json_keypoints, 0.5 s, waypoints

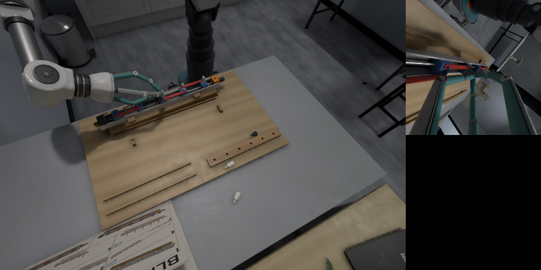R 397 -347 97, 0 85 -52, -8 52 85, 1, tips 0 -3 198, 8 4 198, -8 4 199. Base. Camera 851 -419 607, -43 23 -87, 43 90 3
{"arm": {"points": [396.4, -449.3, 160.0, 397.5, -352.5, 88.4, 395.8, -341.4, 106.4], "thumb": [0.0, -3.1, 198.4], "index": [8.5, 3.9, 198.3], "middle": [-7.8, 3.8, 199.1]}, "base": [0.0, 0.0, 0.000]}

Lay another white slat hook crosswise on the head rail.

{"arm": {"points": [396.3, -453.2, 158.4, 397.3, -356.2, 87.0, 395.7, -345.8, 104.0], "thumb": [0.0, -1.9, 198.0], "index": [5.4, 3.2, 197.2], "middle": [-3.7, 2.1, 197.6]}, "base": [0.0, -0.1, 0.000]}
